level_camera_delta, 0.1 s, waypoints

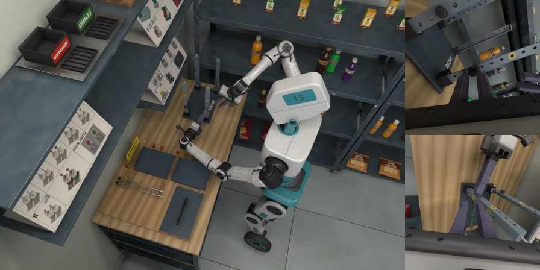R 84 1500 1207, -40 88 26, -85 -47 25, 22. L 5 1612 1226, 47 5 88, 25 -97 -7, 17. Base. Camera 1727, -1 83 55, 100 1 0

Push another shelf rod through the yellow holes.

R500500500498499500500 L502499503500501500517 B500500500
